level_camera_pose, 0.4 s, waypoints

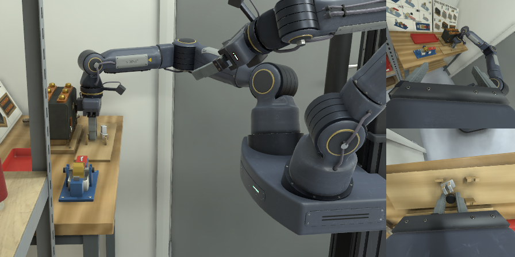R -290 527 1561, 0 100 -1, 10 -1 -100, 24. L 51 197 1099, -60 45 66, 53 -40 75, 110. Base. Camera 551, 1 30 95, 100 -3 0
R428632640500600499510499400024 L513549525440545566553460575110 B500500500

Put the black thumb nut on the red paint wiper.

R428615639500600499510500400000
